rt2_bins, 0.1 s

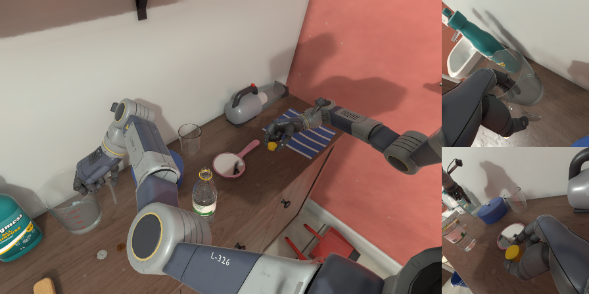R 494 -260 84, -24 88 -42, 96 26 0, 14, tips 15 25 124, 15 64 125, 7 45 62, -10 43 56, -22 41 51. L 679 242 120, 0 0 -100, -34 -94 0, 42, tips 15 -18 124, 24 -75 125, 6 -75 125, -10 -41 58, -21 -40 53. Camera 192 341 696, 47 -53 -70, -70 -71 7

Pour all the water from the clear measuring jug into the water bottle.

0 128 128 128 128 128 128 254 128 128 128 128 128 128 128 128 128 128 128 128 128 128 128 128 128 128 128 128 128 182 128 128 128 128 128 128 128 128 128 128 128 128 128 128 128
